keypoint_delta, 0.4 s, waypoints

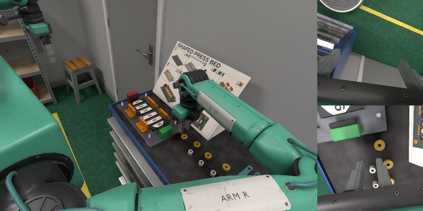R 122 501 466, 0 100 0, 81 0 58, 23. L -428 318 665, 0 100 0, -73 0 69, 110. Base. Camera 593, 3 64 76, 100 -5 0

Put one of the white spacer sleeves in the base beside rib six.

R531544452495499493506500501 L500500499500499501500500501 B500500500
